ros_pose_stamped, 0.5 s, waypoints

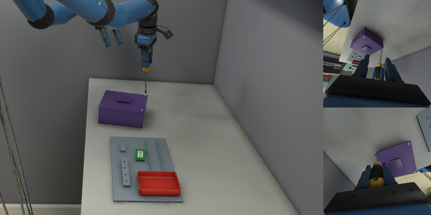R 643 144 223, 14 8 -99, -71 -69 -16, 32. L 587 331 250, 13 -59 -80, 99 8 11, 44. Base. Camera -184 -1237 735, 51 76 -40, 85 -51 11
right_pose: {position: {x: 0.6427, y: 0.1435, z: 0.2229}, orientation: {x: -0.918, y: 0.387, z: -0.047, w: 0.066}}
right_gripper: {position: 0.0315}
left_pose: {position: {x: 0.5867, y: 0.3309, z: 0.2504}, orientation: {x: 0.655, y: 0.684, z: -0.177, w: 0.266}}
left_gripper: {position: 0.0442}
base: {forward: 0.0000, left: 0.0000, turn_left: 0.000}

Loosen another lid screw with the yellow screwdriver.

right_pose: {position: {x: 0.6391, y: 0.1433, z: 0.2225}, orientation: {x: -0.566, y: 0.821, z: -0.001, w: 0.079}}
right_gripper: {position: 0.0000}
left_pose: {position: {x: 0.5866, y: 0.3309, z: 0.2502}, orientation: {x: 0.655, y: 0.684, z: -0.177, w: 0.266}}
base: {forward: 0.0001, left: 0.0000, turn_left: 0.000}
